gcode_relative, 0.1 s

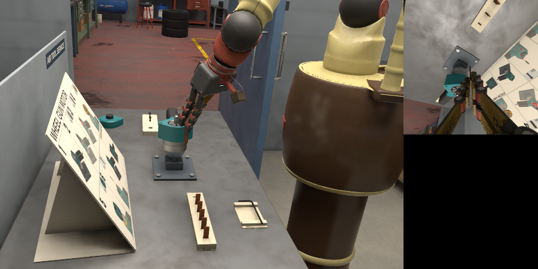R 479 312 183, 40 -27 -88, 59 81 2, 2. Base. Camera 364 1201 527, 8 -92 -39, -99 -12 8

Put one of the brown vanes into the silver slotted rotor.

G91 G1 X7.1 Y-10.6 Z8.9 A0.1 B-0.1 C-7.1 S0.5
